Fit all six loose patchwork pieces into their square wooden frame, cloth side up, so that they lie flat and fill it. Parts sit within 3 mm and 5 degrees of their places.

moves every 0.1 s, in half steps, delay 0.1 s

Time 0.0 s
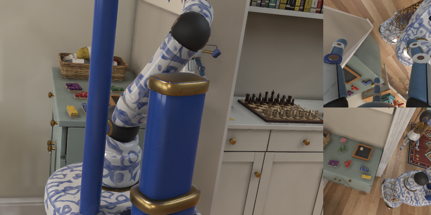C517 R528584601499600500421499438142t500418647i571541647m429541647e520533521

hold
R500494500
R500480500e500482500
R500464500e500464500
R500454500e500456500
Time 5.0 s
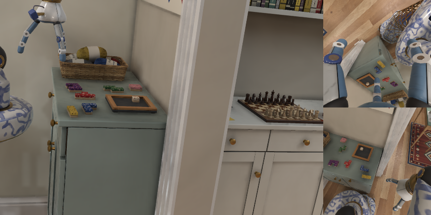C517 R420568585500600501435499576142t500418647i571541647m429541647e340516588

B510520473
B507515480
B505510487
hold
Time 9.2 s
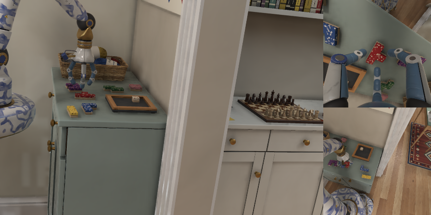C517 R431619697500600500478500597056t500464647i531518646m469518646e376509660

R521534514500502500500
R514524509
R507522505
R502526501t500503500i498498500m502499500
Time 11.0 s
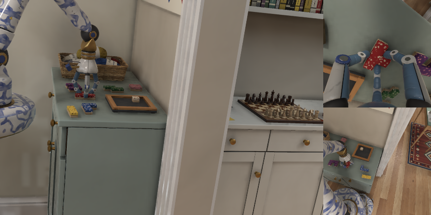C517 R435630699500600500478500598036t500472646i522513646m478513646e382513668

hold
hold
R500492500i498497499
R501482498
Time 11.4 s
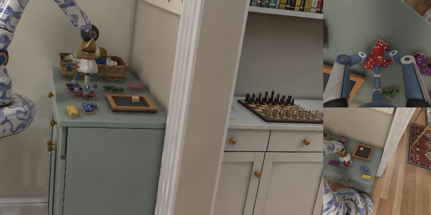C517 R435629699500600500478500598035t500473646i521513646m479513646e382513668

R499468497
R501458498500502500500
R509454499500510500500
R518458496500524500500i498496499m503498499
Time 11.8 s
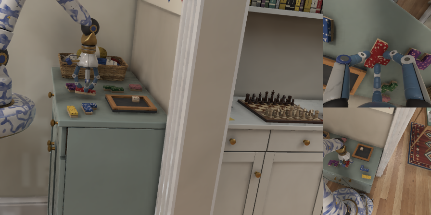C517 R435622699500600500480500598032t500474646i520512646m480512645e380511665

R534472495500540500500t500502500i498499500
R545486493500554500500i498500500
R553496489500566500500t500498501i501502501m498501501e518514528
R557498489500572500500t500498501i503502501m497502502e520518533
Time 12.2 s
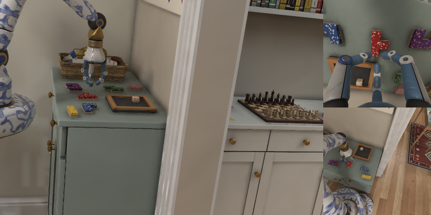C517 R445617697500600500520500598027t500477646i518510645m482511645e382512667

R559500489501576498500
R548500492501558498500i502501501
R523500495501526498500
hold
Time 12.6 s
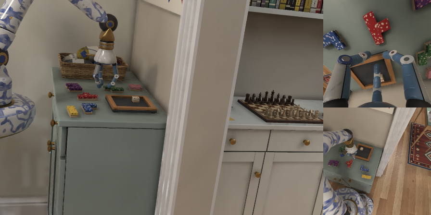C517 R454617695501600500557499582033t500475646i521512646m479512647e386516671

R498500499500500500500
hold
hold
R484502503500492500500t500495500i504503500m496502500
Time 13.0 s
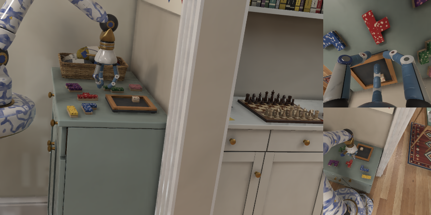C517 R454617695500600500557499582033t500475646i521512647m479512647e386516671

R464504504500484500500t500490500i509505500m491505500
R445508506500476500500t500485500i513508500m487508500
R433514508499470502500t500484500i515509500m484509500
R442516507497472501500t500487500i512507500m487507500
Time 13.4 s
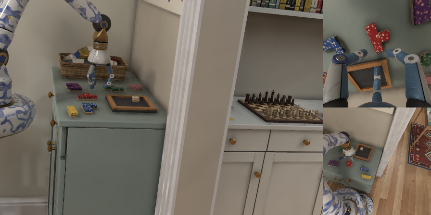C517 R443619697500600500542499591062t500460647i533519647m467519647e381513668

R460516505498480499500
R476516502500490500500i504502500
R489514502501496503500
R497510501499498502500
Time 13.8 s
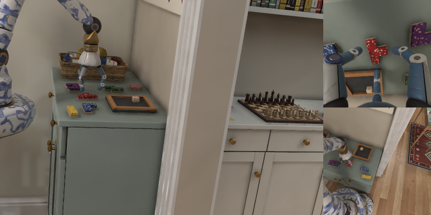C517 R437622697500600500533500594078t500453647i541523647m459523647e379512667

R500504500
hold
R500500500
hold
R500500500
hold
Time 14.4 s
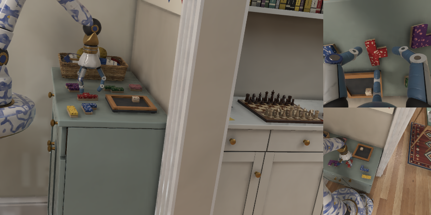C517 R437623698500600500533500594078t500453647i541524647m459523647e379512668

hold
R508508501
R516516504502498501500
R511524504
R504526501t500503500i498499500m502499500
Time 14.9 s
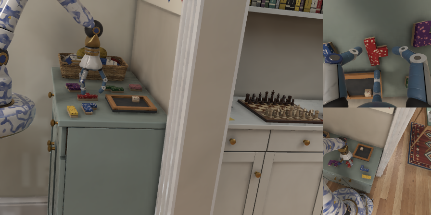C517 R439627698499600500532500595079t500453647i541524647m459523647e382514670

R500522500501500498500i496498500m504498500
R501514498t500502500i498499500m502499500
R501506498t500503500i496498500m504498500
Rt500501500i500500499m500501500
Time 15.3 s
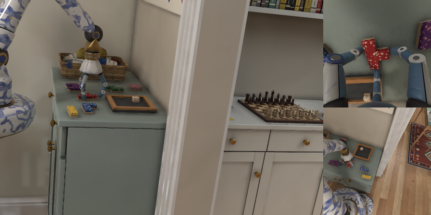C517 R439630698500600500532500595073t500455647i539522647m461522647e383515671

Rt500499500i501500500m499500500
Rt500503500i498499500m502498500
Rt500505500i496498500m504497500
hold
Rt500504500i496498500m504498500
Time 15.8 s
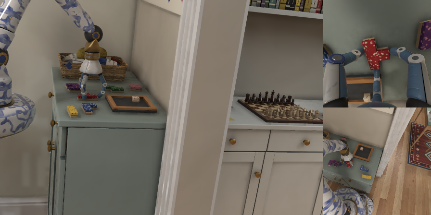C517 R439630698500600500532499595066t500459647i536521647m464520647e383515671

Rt500503499i496498499m504498499
Rt500503499i495497499m505498499
Rt500504499i494496499m506497499
hold
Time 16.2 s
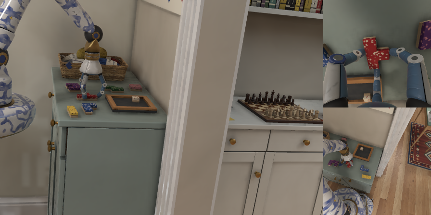C517 R439630698500600500532499595062t500461646i534520646m467519646e383515671

Rm504498499
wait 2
R500492500
R500482500
R500468500
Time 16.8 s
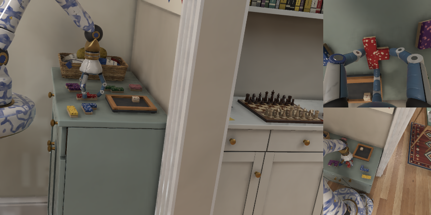C517 R439628698500600500532499595061t500461646i534520646m467518646e382514670

R500460500500502500500
R507454498500510500500
R514456497500520500500
R525470494500534500500
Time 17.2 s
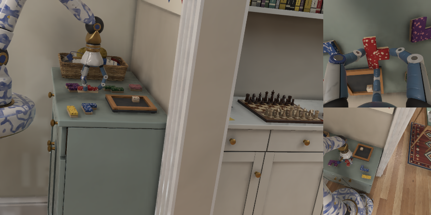C517 R440620698501600501537499593061t500461646i534520646m467518646e380512667

R534486493498548499500i495495499m503499500
R541496491498560499500
R546500489500564500500e516518531
R546500489501566498500
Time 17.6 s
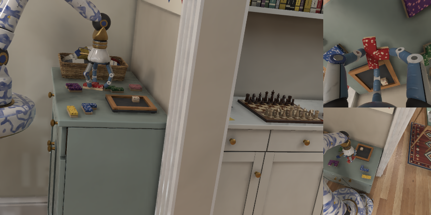C517 R449617696501600500573500568061t500461646i535519646m467518647e382514671

R546500489501566498500
R546500489501564498500
R546500489501566498500
R546500489499566497500
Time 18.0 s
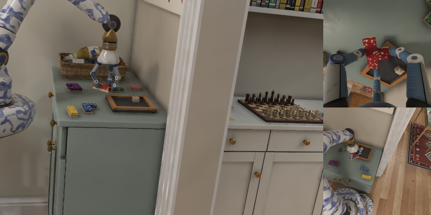C517 R460617693501600500597499524061t500461646i535519646m467518647e387519677

R545502488501564498500
R542502490501560498500
R536504489501552498500
R528506493501538498500
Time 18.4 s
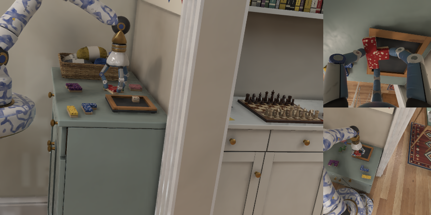C517 R469618691502600499598498480061t500461646i535519646m467518647e393524681

R518508496501526498500
R511510498501516498500
R506508500501508498500
R503506499
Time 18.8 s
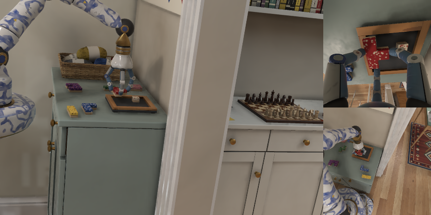C517 R472619690502600499594498466061t500461646i535519646m467518647e395526683

hold
R498502499
hold
R500500500
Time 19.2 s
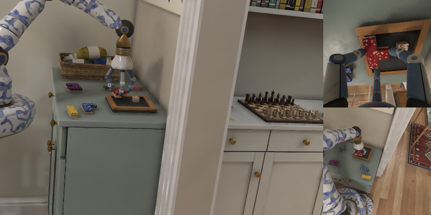C517 R472620690503600499594497466061t500461646i535519646m467518647e395527683

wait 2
R501500498
R501500496499500497500
R501506496
R500510500
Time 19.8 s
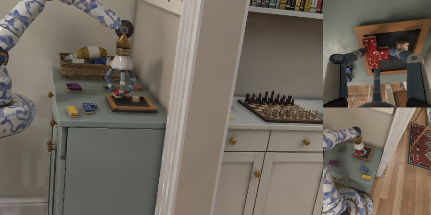C517 R472620690504600498594496466061t500461646i535519646m467518647e395527683

R500514500
R500514500
R500514500
R500512500
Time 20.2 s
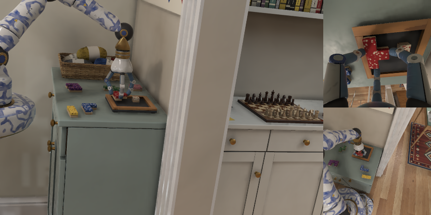C517 R472624690504600498594496466061t500461646i535519646m467518647e396528684

R498510499e501506509
R496508499
hold
R499502502
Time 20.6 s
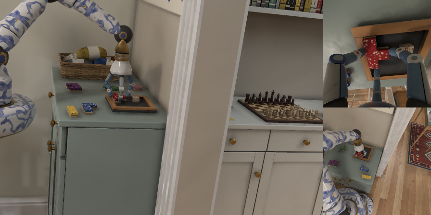C517 R472626690504600498594496466061t500461646i535519646m467518647e396528685

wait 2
Ri496497499m502499499
Rt500501500i499499500m501500500
Rt500499500i501500500m499500500
Rt500498500i501501500m499501500
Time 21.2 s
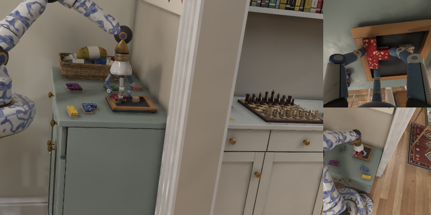C517 R472626690504600498594496466063t500461646i535520647m467519647e396529685

Rt500498500i502501500m498501500
Rt500498500i502501500m497502500
Rt500495500i504502500m494503500
Ri503502500m495503500
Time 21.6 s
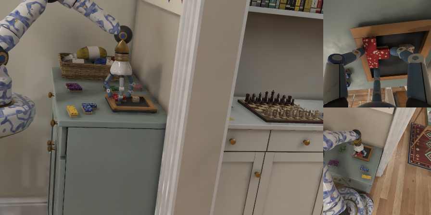C517 R472626690504600498594496466067t500458646i537521647m465520647e396529685

hold
hold
R501498498
R501492498
R500482500
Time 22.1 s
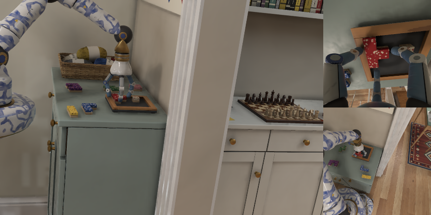C517 R472626690504600498594496466075t500455646i540522647m461522647e396528685

R500470500
R499462497t500503500i497499500m503499500
R488474485499494502500t500505500i496498500m505498500
R474490472499486502500i496498500
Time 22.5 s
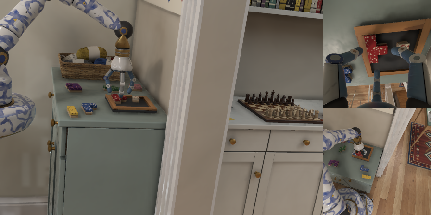C517 R471619689504600499594496467072t500456646i538522647m462522647e393525682

R456498450499476502500t500505500i496497500m504498500
R438498431501468503500t500505500i496497500m504497500
R426498416501462503500t500501500i499499500m501499500
R420498408499458504500t500504499i494497499m506497499
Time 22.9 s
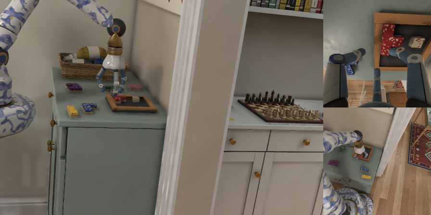C517 R462619680503600499598497482062t500462646i534519647m466520647e388518675

R417498404499456504500t500501500i498499500m502499500
R419498407499458504500t500503499i496498499m504498499
R424502415499462504500t500500501i500501500m499500500
R435504428499466504500
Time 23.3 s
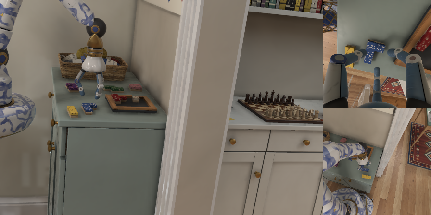C517 R443619658502600501599498517054t500464646i530517646m470517646e376506652

R451508442499474504500i501501501
R466512458497482503500
R479514475497488501500
R490510488
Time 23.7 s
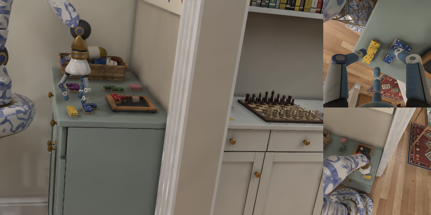C517 R433621647500600501594500533056t500464647i531519647m469518646e371505644

R496508494499498502500
hold
hold
R500500500
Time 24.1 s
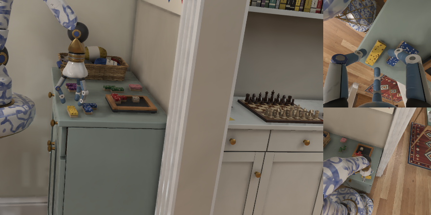C517 R432623646500600500593500536056t500464647i531519647m469518646e372505644

hold
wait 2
R506510496500502500500
R511522493
R508528496
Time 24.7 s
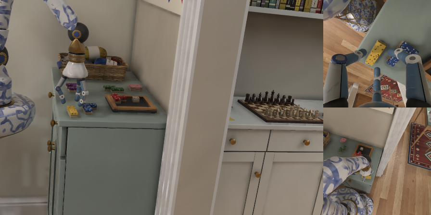C517 R432624645499600500594500535056t500464647i531519647m469518646e375506648

R503528499t500504500i497498500m502499501
R498522499t500505500i496497500m504498501
R500514500
Rt500504499i495497499m505497499
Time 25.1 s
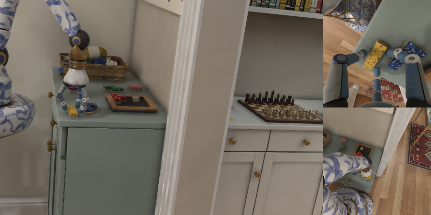C517 R433629645499600500594501535052t500467647i529517647m470517647e378507651

Rt500501500i499499500m501499500
R498500499t500503500i498499500m503499500
Rt500505500i496498500m504498500e497502508
Rt500505500m505497500
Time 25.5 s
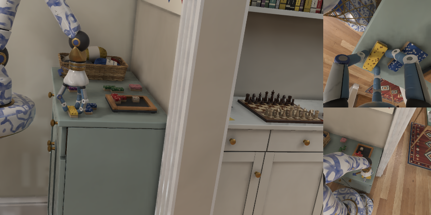C517 R433630645500600500594500535043t500471647i526515647m474515647e379507652

Rt500501500i498499500m502499500
Rt500503498i496497498m504497498
hold
Rt500506498i496497498m504497498
Ri498497499m503497499
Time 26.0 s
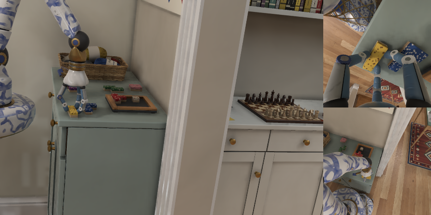C517 R433630645500600500594500535036t500473646i522513646m478513646e378507653

Rt500505499i498497500
hold
hold
R500492500i497497499m503497499
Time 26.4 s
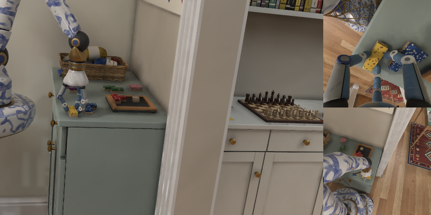C517 R433630645500600500594500535035t500474646i521513646m479513646e378507653

R500482500
R500468500
R503458503500498500500
R514454515498490499500
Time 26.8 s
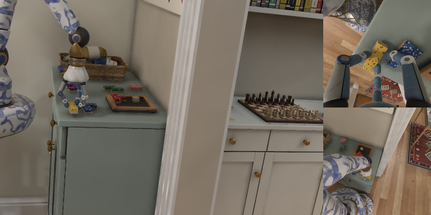C517 R433625645500600500594500535034t500474646i521513646m480513646e375506649

R525458530498478499500
R542470553500462500500
R557482573502446501500
R568494590501436503500
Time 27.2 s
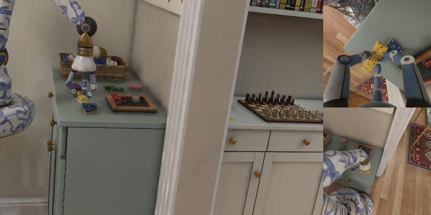C517 R442617656500600500580500559034t500474646i520513646m480513646e376507652

R575500599500428500500
R578502602503426499500
R578500602503426499500
R578500602503426499500i499496499m501497500
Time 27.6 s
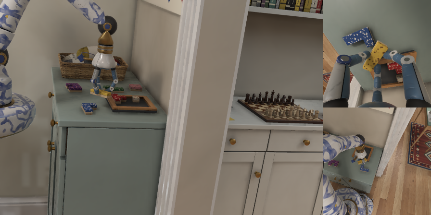C517 R458617677499600499538501592034t500474646i520513646m480513646e388514666

R578502602503426499500e560552551
R569504591503434499500
R561504579503442499500
R549506560503456499500
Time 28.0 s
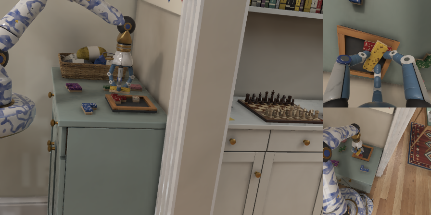C517 R474617697499600499489501599034t500473646i521513646m480513646e401526676

R534510542503468499500
R521512525503480499500i498497499m501496499
R510510512503490499500
R504506506
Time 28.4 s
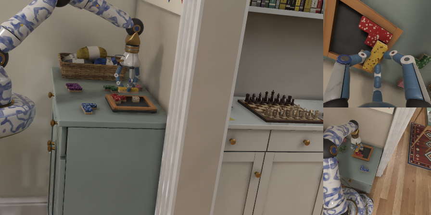C517 R479619703499600500472500596034t500473647i521513646m480513646e406531678

hold
R501500498501500498500
R501500498
hold
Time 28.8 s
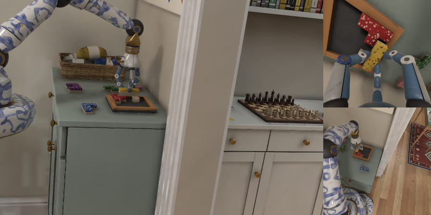C517 R479620704500600500472500596034t500473647i521513646m480513646e406531678

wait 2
R497500501499502497500
R497504503498502495500
R497506503
R499508502499500497500
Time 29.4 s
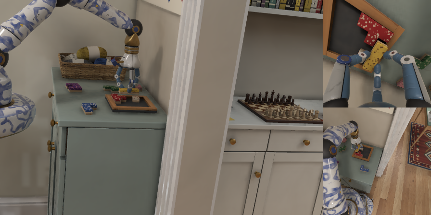C517 R479620704501600499473501596034t500473647i521513646m480513646e405531678

R500508500
R498508499
R498510499
R501512498i499497499m500496499
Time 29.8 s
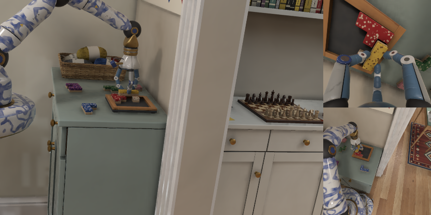C517 R479622704503600499473502596034t500473647i521513646m480513646e405531679

R501512498
R499510497
R498510499
R500510500
